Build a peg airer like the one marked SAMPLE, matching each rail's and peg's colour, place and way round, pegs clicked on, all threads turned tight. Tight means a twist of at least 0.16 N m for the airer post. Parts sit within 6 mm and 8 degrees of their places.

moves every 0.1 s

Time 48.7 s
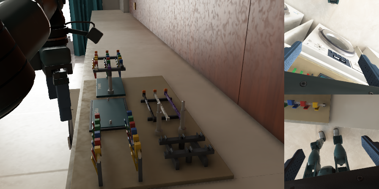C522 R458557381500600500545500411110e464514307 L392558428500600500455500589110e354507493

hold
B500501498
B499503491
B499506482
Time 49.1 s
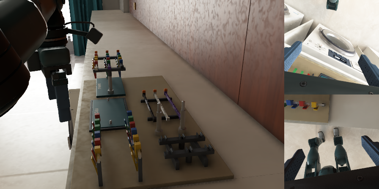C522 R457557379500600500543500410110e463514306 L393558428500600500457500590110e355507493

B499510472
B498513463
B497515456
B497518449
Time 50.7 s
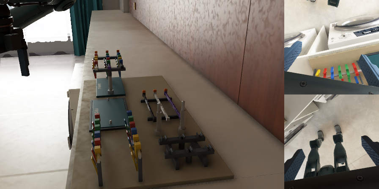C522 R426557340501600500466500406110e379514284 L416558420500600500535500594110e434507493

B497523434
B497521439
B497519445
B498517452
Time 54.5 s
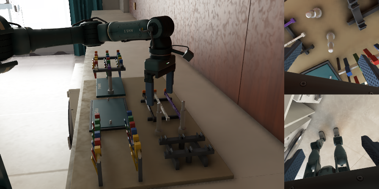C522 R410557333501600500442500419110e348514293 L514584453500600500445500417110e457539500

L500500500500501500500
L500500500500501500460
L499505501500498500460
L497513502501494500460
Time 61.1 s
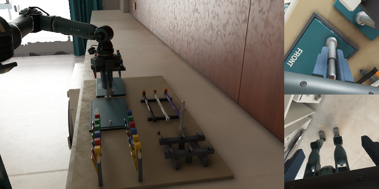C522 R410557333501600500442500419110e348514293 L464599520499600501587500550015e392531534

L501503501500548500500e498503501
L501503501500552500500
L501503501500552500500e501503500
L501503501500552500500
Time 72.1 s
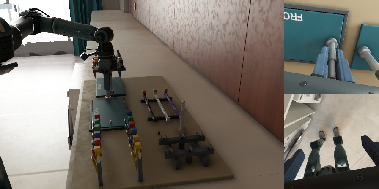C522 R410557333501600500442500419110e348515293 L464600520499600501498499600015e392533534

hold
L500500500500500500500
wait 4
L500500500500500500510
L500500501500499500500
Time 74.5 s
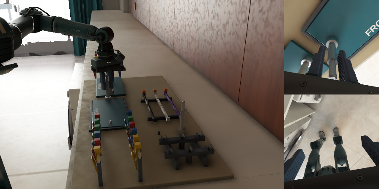C522 R410557333500600500442500419110e348515293 L464600521499600501425500433025e392531534

L500500500500448500500
L500500500500448500500e500500500
L500500500500448500500
L500500500500448500500e499500500
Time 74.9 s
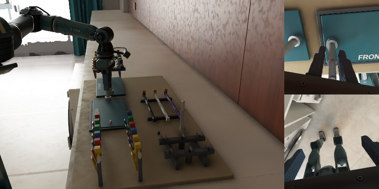C522 R410557333500600500442500419110e348515293 L464600521499600501494501400025e392530534

L500500500500448500500
L500500500500448500500e499499500
L500500500500448500500
L500500500500448500500e500499500
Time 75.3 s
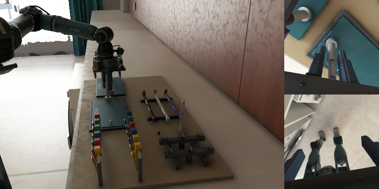C522 R410557333501600500442500419110e348515293 L464600521499600501566501424025e392530534

L500500500500448500500
L500500500500448500500e500500500
L500500500500447500500
L500500500500448501500e501498500
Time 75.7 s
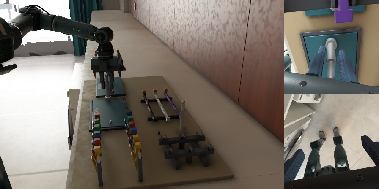C522 R410557333500600500442500419110e348515293 L464600521499600501600501493025e392529534

L500500500500453501500
L500500499500463500500
L500500500500475500500e499500500
L500500500500489500500
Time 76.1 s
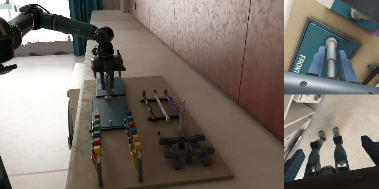C522 R410557333500600500442500419110e348515293 L464600521499600501592500540025e393528534

L500500500500497500500
hold
L500500500500500500475
hold
hold
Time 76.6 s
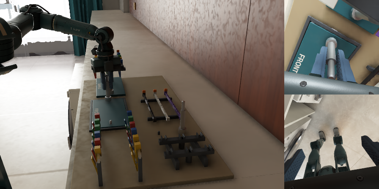C522 R410557333501600500442500419110e348515293 L464600520499600501591501540016e393528534

hold
hold
hold
L501501501500506500500
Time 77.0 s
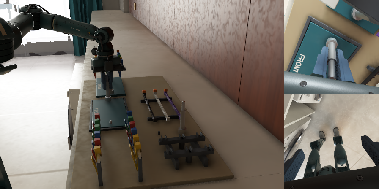C522 R410557333501600500442500419110e348515293 L464600520499600501592501540015e393528534

L501501501500518500500
L501501501500532500500
L501500501500544500500e498504501
L501500501500550500500
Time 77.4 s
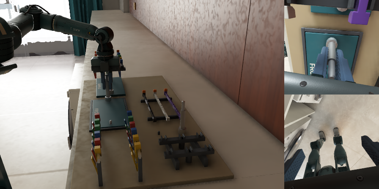C522 R410557333501600500442500419110e348515293 L464600520499600501599501489015e393529534

L501500501500552500500
L501500501500552500500e500501500
L501500501500553500500
L501500501500553500500e500503500
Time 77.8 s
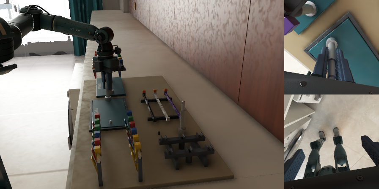C522 R410557333501600500442500419110e348515293 L464600520499600501563502423015e392529534

L501500501500553500500
L501500501500553500500e498505501
L501500501500553500500
L501500501500553500500
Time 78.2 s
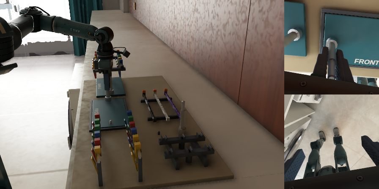C522 R410557333501600500442500419110e348515293 L464600520499600502491501400015e392531534

L501500501500553500500e500500500
L501500501500553500500
L500500501500553500500e500502500
L500500501500553500500
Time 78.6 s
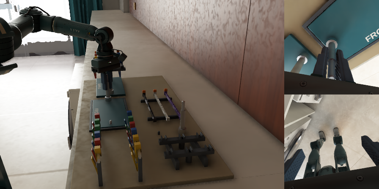C522 R410557333500600500442500419110e348515293 L464600520499600501423500436015e392531534

L501500501500552500500e501502500
L501500501500552500500
L501500501500553500500e501503500
L500500501500553500500
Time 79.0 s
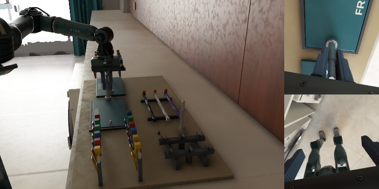C522 R410557333501600500442500419110e348515293 L464600520499600501400499508015e392531534

L500500501500553500500e500502500
L501500501500553500500
L501500501500552500500e499503501
L501500501500552500500
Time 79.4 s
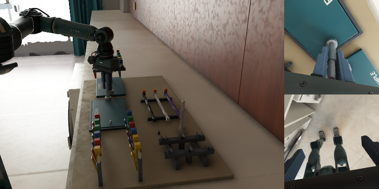C522 R410556333501600500442500419110e348515293 L464600520499600501434498575015e392532534

L501500501500553500500e501501500
L501500501500548500500
L501500501500537500500
L500500501500524500500
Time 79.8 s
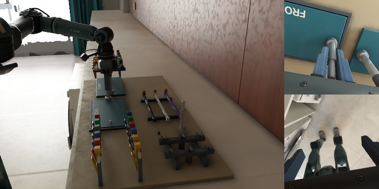C522 R410557333501600500442500419110e348515293 L464600520499600501491499600015e392532534

L501500501500512500500
hold
hold
L500500500
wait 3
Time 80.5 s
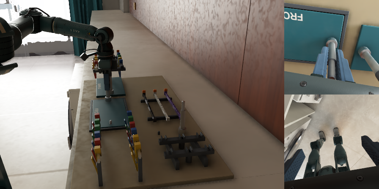C522 R410557333501600500442500419110e348515293 L464600520499600501497499600015e392532534

L500500500500500500510
L500500500500500500509
L501500501
hold
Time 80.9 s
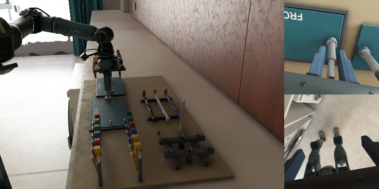C522 R410557333500600500442500419110e348515293 L464600521499600501497499600024e392532534

L500500500
L500500500500491500500
L500500500500478500500
L500500500500464500500e500500500
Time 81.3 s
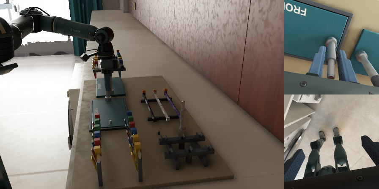C522 R410557333500600500442500419110e348515293 L464600521499600501475499597024e392531534

L500500500500454500500
L500500500500449500500e500500500
L500500500500448500500
L500500500500448500500e500500500
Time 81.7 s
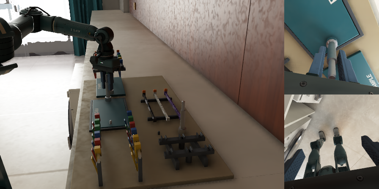C522 R410557333501600500442500419110e348515293 L464600521499600501416498554024e392531534

L500500500500448500500
L500500500500448500500e500499500
L500500500500448500500
L500500499500448500500e500500500
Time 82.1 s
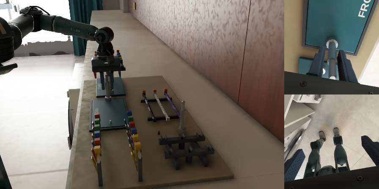C522 R410557333501600500442500419110e348515293 L464600521499600502402499479024e392530534

L500500499500448500500
L500500500500448500500e500499500
L500500500500448500500
L500500500500448500500e500499500
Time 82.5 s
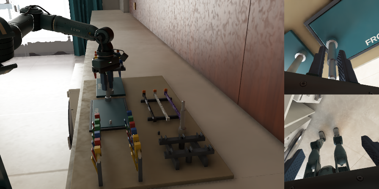C522 R410557333501600500442500419110e348515293 L464601521499600501445500416024e393529534

L500500500500448500500
L500500500500448500500e499499500
L500500500500448500500
L500500500500448500500e500499500
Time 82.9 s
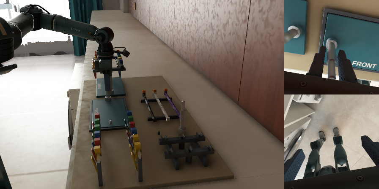C522 R410557333500600500442500419110e348515293 L464601521499600501519501402024e393529534

L500500500500448500500
L500500500500448500500e499500500
L500500500500448500500
L500500500500448500500
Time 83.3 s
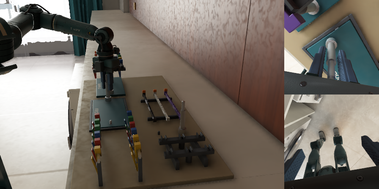C522 R410557333500600500442500419110e348515293 L464600521499600501583501444024e393528534

L500500500500448500500e500498500
L500500500500448500500
L500500500500449500500e500499500
L500500500500456501500
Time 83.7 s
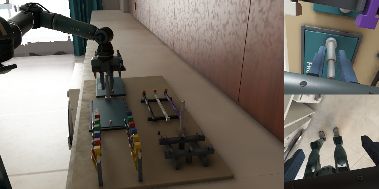C522 R410557333501600500442500419110e348514293 L464600521499600501599500516024e393527534

L500500500500466501500
L500500500500480500500
L500500500500492500500
hold
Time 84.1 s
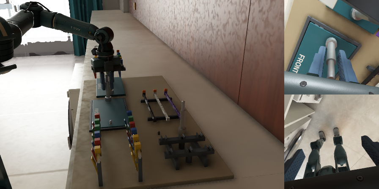C522 R410557333500600500442500419110e348515293 L464600521499600501592501540024e393526533

L500500500500500500476
hold
hold
hold
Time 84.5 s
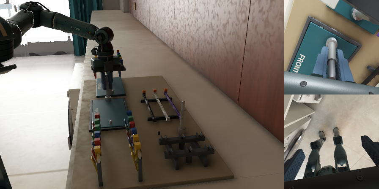C522 R410557333501600500442500419110e348515293 L464600520499600501592501540015e393526533

hold
L501500501500510500500
L501500501500523500500e500503500
L501500501500536500500
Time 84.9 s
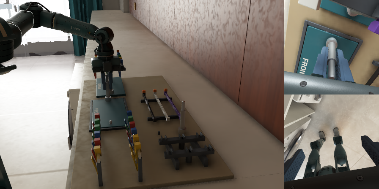C522 R410557333501600500442500419110e348515293 L464600520499600501598501519015e393526533

L501500500500546500500e499505501
L501500500500551500500
L501500501500552500500
L501500501500553500500e500503500
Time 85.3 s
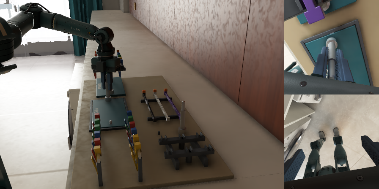C522 R410557333501600500442500419110e348515293 L464600520499600501585502447015e393527534

L501500501500553500500
L501500501500553500500e498505501
L501500500500552500500
L501500500500552500500
